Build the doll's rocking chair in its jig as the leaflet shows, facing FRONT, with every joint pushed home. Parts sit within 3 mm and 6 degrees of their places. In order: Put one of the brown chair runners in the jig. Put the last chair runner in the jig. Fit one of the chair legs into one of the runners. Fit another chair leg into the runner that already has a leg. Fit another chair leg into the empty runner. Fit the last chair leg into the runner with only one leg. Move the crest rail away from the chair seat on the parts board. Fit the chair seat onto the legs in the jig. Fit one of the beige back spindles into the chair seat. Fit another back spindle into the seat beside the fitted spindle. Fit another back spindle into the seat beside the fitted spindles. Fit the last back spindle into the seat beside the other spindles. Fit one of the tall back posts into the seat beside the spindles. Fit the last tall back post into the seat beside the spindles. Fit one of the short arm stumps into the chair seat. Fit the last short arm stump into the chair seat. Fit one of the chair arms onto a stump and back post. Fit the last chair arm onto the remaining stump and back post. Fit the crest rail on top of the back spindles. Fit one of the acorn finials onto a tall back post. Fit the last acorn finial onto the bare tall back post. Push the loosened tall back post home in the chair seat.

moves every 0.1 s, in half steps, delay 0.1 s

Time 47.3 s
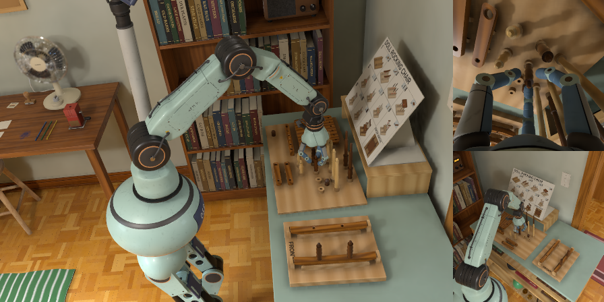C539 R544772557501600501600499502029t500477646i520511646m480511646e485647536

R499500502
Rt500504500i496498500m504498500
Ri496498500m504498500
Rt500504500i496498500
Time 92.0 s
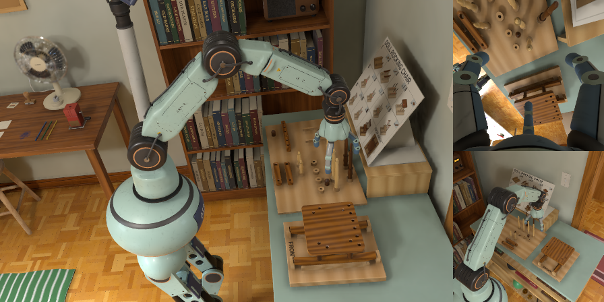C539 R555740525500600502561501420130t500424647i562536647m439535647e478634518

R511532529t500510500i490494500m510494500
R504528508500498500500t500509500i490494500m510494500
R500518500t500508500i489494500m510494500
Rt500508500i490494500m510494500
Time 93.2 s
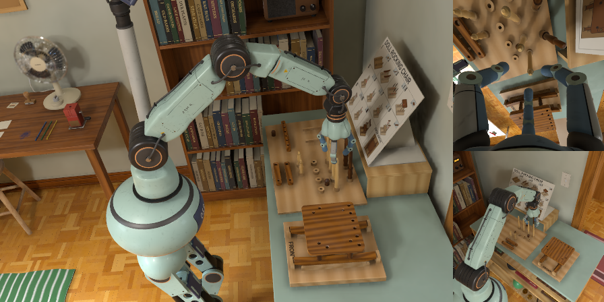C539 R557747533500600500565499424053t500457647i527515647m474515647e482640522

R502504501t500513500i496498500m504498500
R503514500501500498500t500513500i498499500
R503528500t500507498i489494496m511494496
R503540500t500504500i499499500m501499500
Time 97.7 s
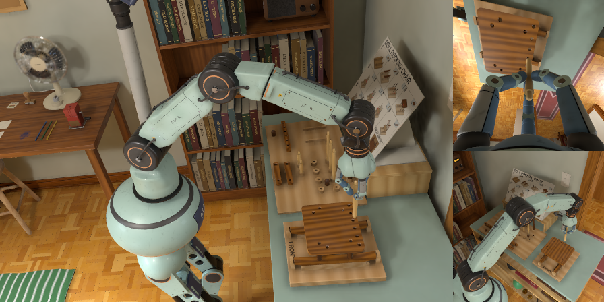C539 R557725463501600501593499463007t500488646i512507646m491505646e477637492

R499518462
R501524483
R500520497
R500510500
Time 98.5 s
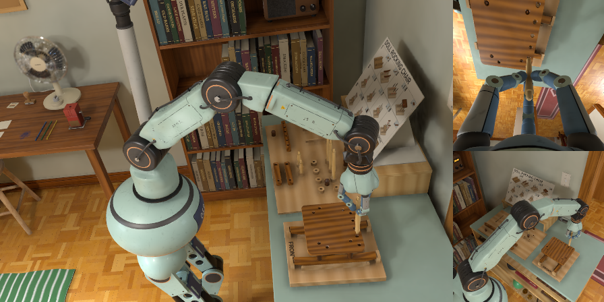C539 R557731455501600501593499463007t500488646i512507646m491505646e479641487

R504520498
R501514498
R500514500
R500514500i485490491m515492491
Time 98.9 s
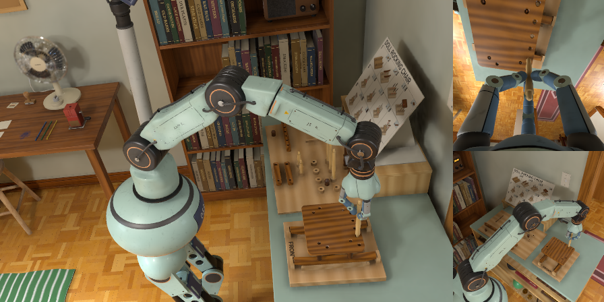C539 R558734455500600502593501463007t500488646i512507646m491505646e481644486

R500512500
R500510500
R500506500
hold
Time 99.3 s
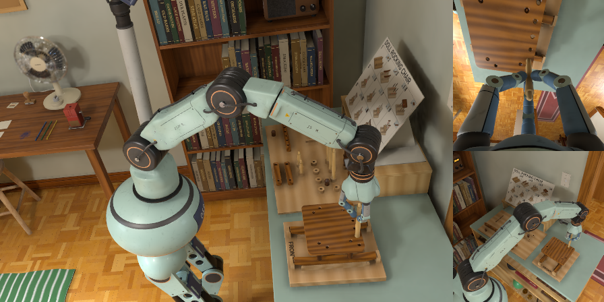C539 R558737455500600502593501463007t500488646i512506646m491505646e482645486

hold
Rt500506497i492495496m508496496
Rt500499500i499500500m501500500
Rt500498500i502501500m498501500
Rt500496500i504502500m496502500
Rt500491500i508505500m491505500
Rt500491500i508505500m490506500
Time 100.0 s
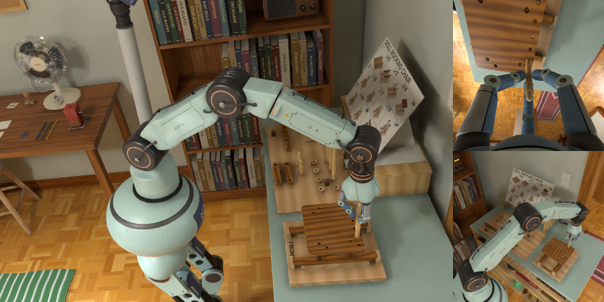C539 R558737455500600502593501463014t500485646i514508646m488507646e482645486

Rt500494500i504503500m493504500
Rm497502500
hold
hold
R500492500
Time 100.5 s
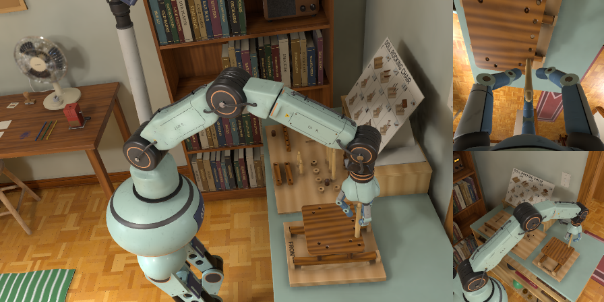C539 R558737455500600502593501463029t500478646i520511646m480511646e482645486

R500476500
R500454500
R499436502
R499434512
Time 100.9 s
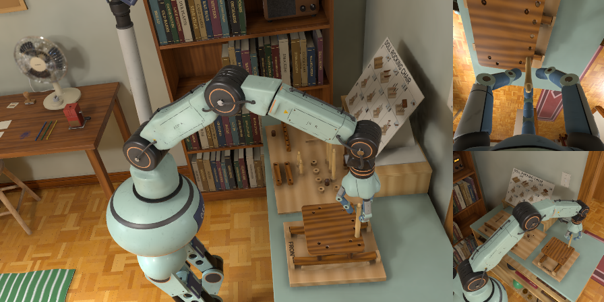C539 R558732455500600502593501463029t500478646i520511646m480511646e480643486

R500444530
R502460557
R500478586500498500500
R498494610500494500500
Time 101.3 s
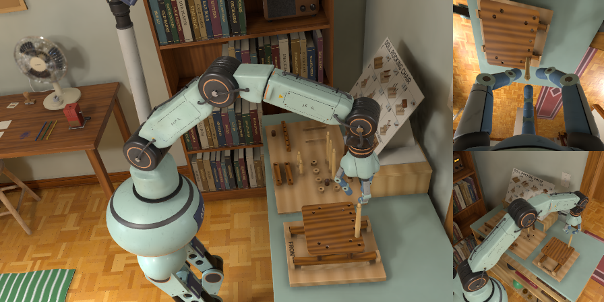C539 R558719462500600502593500463029t500478646i520511646m480511646e477638490

R499508623500492500500
R499520628502490501500
R499528626500488500500
R499534626500488500500
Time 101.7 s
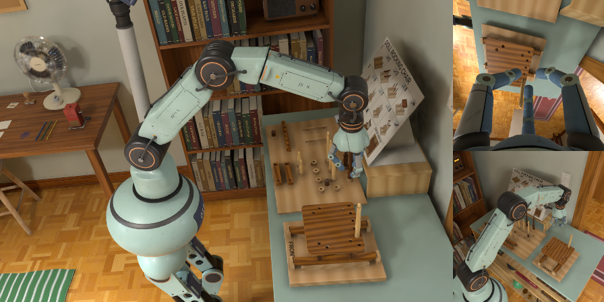C539 R558721488500600501595500469029t500478646i520511646m480511646e475632502

R500536624500488500500
R500538624500486500500
R500542621500488500500
R499544618500490500500
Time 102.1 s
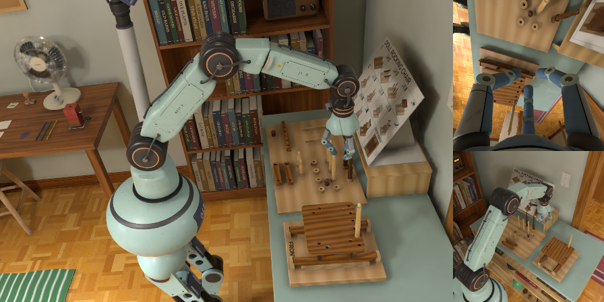C539 R558729516500600500598500478029t500478646i520511646m480511646e477633514

R499544613500492500500
R499544593503494500500
R499546567
R497544540
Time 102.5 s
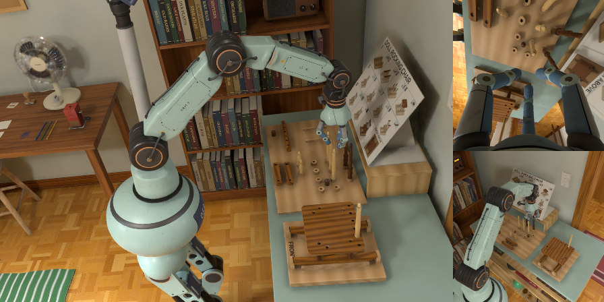C539 R558738540500600500599500484029t500478646i520511646m480511646e480638525

R499538517500500500500
R500526503
hold
hold
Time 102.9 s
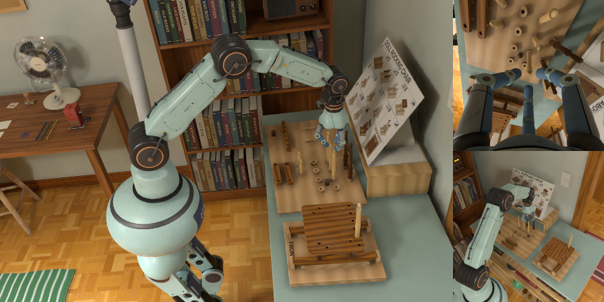C539 R558746545500600500599500485029t500478646i520511646m480511646e483642528

hold
R500510500
R500522500501500498500
R500536500
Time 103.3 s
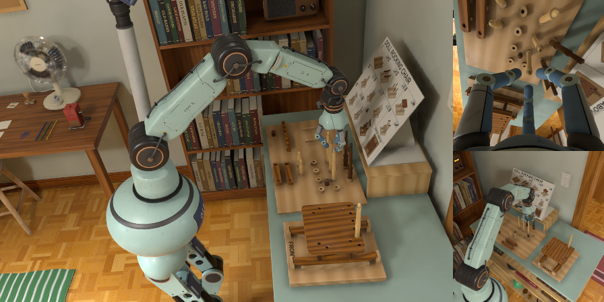C539 R558747545500600500599500485029t500478646i520511646m480511646e483642528

R500546500
R500548500
R500544500
R502532501
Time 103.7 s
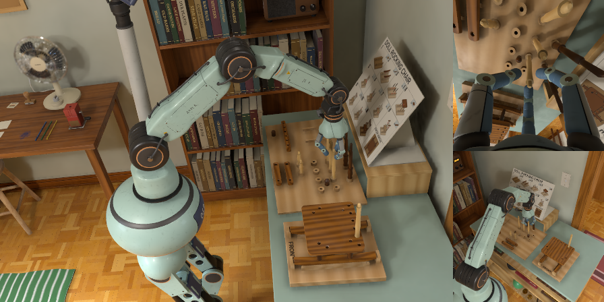C539 R558757545500600501599500485029t500478646i520511646m480511646e486646529

R500524500
hold
hold
R500500500
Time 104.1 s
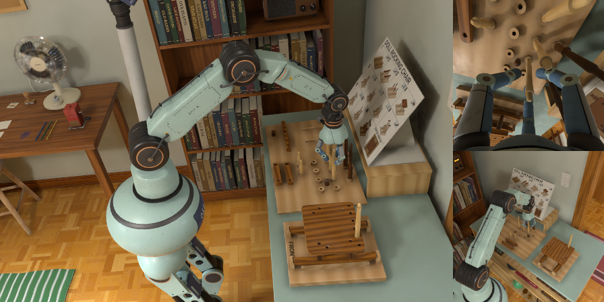C539 R558762545500600501599500485029t500478646i520511646m480511646e488648529

hold
Rt500504500i496498500m504498500
hold
Ri496498500m504498500
Rt500504500i496498500m504497500
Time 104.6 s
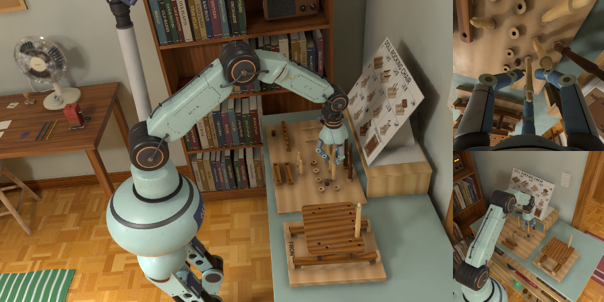C539 R558762545501600501599500485022t500481646i517510646m483510647e488648529

Rt500504500i496498500m504497500
Ri496498500m504497500
Rt500504500i496497500m504498500
Rt500504500i496497500m504498500
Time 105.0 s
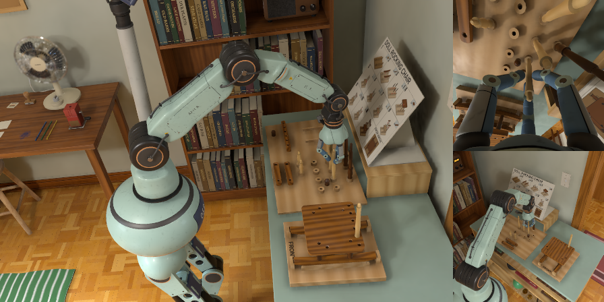C539 R558762545501600501599500485013t500485646i513508646m487507647e488648529

Rt500504500i496497500m505498500
Rt500501499i497498498m503498498
Rt500506496i491495494m509495494
Rt500511494i485491490m515491490
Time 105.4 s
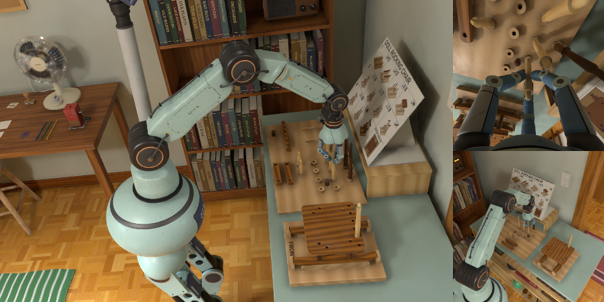C539 R558762545501600501599500485010t500486647i511507647m489506647e488648529

R500498500t500512494i484491490m516491490
R500482500
R498464499
R499452494
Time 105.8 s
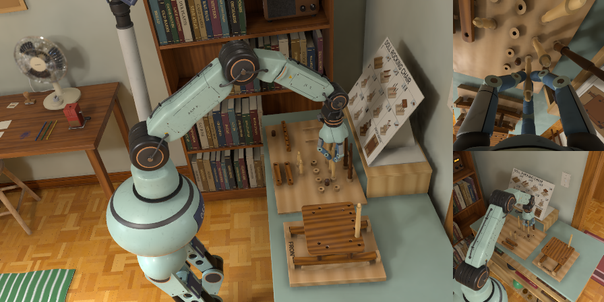C539 R558759545501600501599500485008t500488646i510506646m490505646e487648529

R499444484500498500500
R500438457500494500500
R498436428500488500500
R499440403500480500500
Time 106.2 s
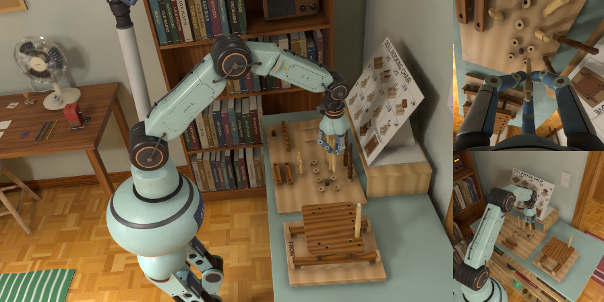C539 R558747538501600501599499488008t500488646i510506646m490505646e483641526

R500446386499472502500
R501450382500468500500
R502452383500466500500
R500456379499464502500
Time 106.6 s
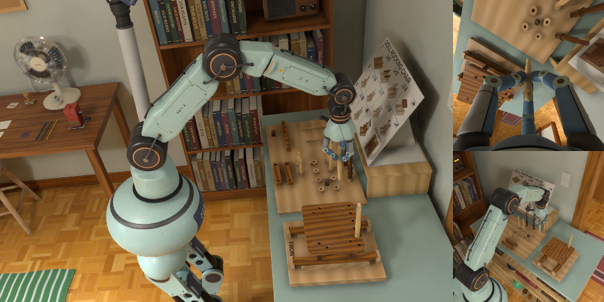C539 R557735514501600502600499510008t500488646i510506646m490505646e478634514

R501460377497464500500
R504468377498466499500
R504476377500468500500
R502488383499474502500
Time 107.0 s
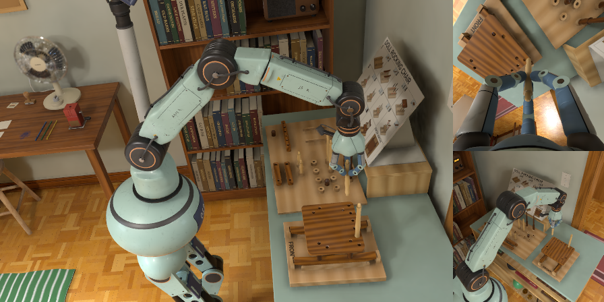C539 R558726486501600502593499536008t500488646i510506646m490505646e476633503

R502500396497482500500
R501510417498488499500
R501516443
R502522468500498500500
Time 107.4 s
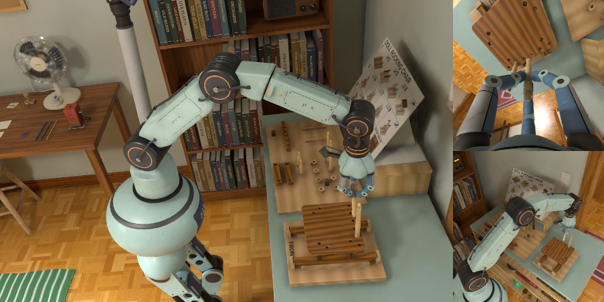C539 R558727465501600502588499547008t500488646i510506646m490505646e478637492

R501522488
R500516500497500500500
hold
hold
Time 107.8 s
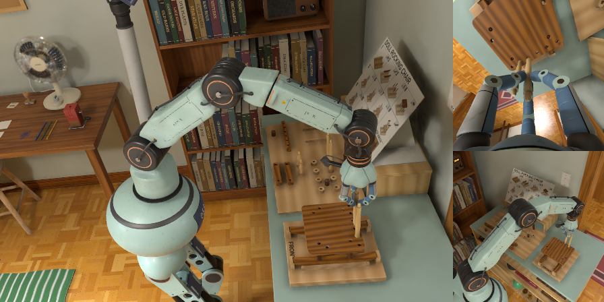C539 R558731463500600501588499548008t500488646i510506646m490505646e479640490

hold
R503508500499500502500
R504516501
R503516502499500502500
